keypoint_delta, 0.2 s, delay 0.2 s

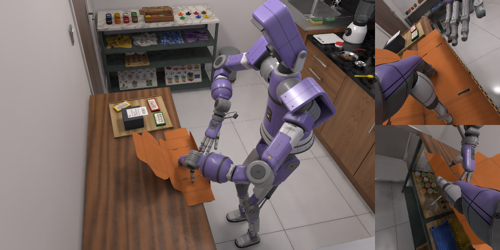R 166 1157 1112, 2 100 1, -52 1 -85, 28, tips 56 104 74, 26 141 100, 4 153 102, -16 139 103. L 32 1171 935, 0 100 -4, 33 -4 -94, 96, tips 15 12 123, 21 -105 125, 1 -108 125, -13 -107 122. Base. Camera 2030, 2 67 74, 100 -2 0

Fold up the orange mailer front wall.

R461523490500501504495501497i500503496m500500500r495509490 L500507502505496494507503494t501500500i500498499m503501501r500500500 B500500500
